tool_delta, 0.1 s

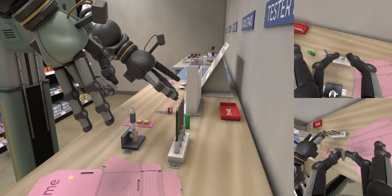R -72 81 388, 51 76 41, -13 54 -83, 6, tips 0 -12 144, 23 85 143, 0 12 146, -23 87 141. L 64 146 553, 73 66 -16, -17 -5 -98, 17, tips 0 19 145, 23 -102 130, 0 -16 147, -23 -102 130. Camera 1134, -1 27 96, 100 3 0

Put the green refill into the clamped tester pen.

R500500500500500500494t500520490i500500500m500472484r500500500 L481509500501502506499t500500500i500500500m500500500r500500500
